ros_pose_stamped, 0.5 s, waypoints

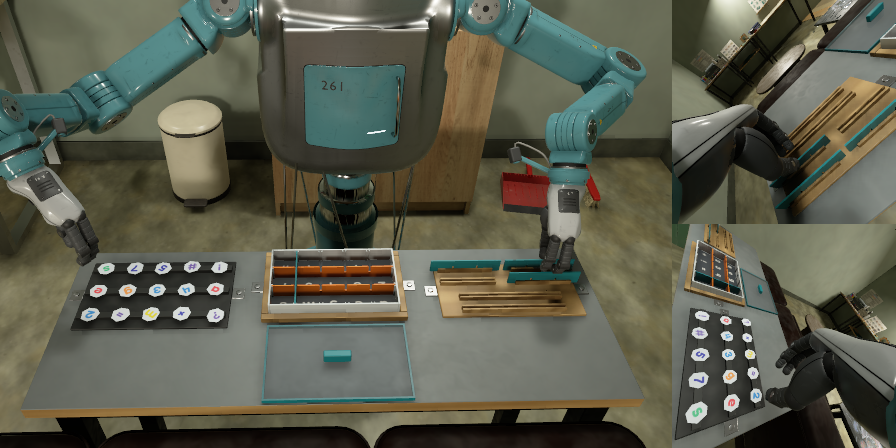R 520 -452 138, 0 0 -100, 71 71 0, 33, tips 15 23 125, 24 70 125, 7 70 125. L 479 325 59, 0 -1 -100, -100 7 0, 13, tips 15 -32 124, 21 -61 126, 4 -60 125. Base. Camera 1209 -75 784, -75 3 -66, 3 100 1
right_pose: {position: {x: 0.5202, y: -0.4522, z: 0.1380}, orientation: {x: 0.384, y: 0.923, z: 0.000, w: 0.000}}
right_gripper: {position: 0.0326}
right_thumb: {thumb_x: 0.0149, thumb_y: 0.0228, thumb_z: 0.1246}
right_index: {index_x: 0.0236, index_y: 0.0704, index_z: 0.1251}
right_middle: {middle_x: 0.0065, middle_y: 0.0703, middle_z: 0.1252}
left_pose: {position: {x: 0.4785, y: 0.3251, z: 0.0591}, orientation: {x: 0.681, y: -0.732, z: 0.005, w: 0.004}}
left_gripper: {position: 0.0134}
left_thumb: {thumb_x: 0.0154, thumb_y: -0.0321, thumb_z: 0.1244}
left_index: {index_x: 0.0208, index_y: -0.0606, index_z: 0.1258}
left_middle: {middle_x: 0.0039, middle_y: -0.0604, middle_z: 0.1254}
base: {forward: 0.0000, left: 0.0000, turn_left: 0.000}

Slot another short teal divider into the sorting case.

right_pose: {position: {x: 0.5202, y: -0.4524, z: 0.1381}, orientation: {x: 0.384, y: 0.923, z: -0.001, w: 0.000}}
right_gripper: {position: 0.0325}
right_thumb: {thumb_x: 0.0153, thumb_y: 0.0226, thumb_z: 0.1244}
right_index: {index_x: 0.0235, index_y: 0.0698, index_z: 0.1252}
right_middle: {middle_x: 0.0065, middle_y: 0.0700, middle_z: 0.1254}
left_pose: {position: {x: 0.4787, y: 0.3335, z: 0.0239}, orientation: {x: 0.704, y: -0.710, z: 0.000, w: 0.001}}
left_gripper: {position: 0.0133}
left_thumb: {thumb_x: 0.0153, thumb_y: -0.0319, thumb_z: 0.1245}
left_index: {index_x: 0.0208, index_y: -0.0605, index_z: 0.1258}
left_middle: {middle_x: 0.0038, middle_y: -0.0610, middle_z: 0.1255}
base: {forward: -0.0001, left: 0.0001, turn_left: 0.000}
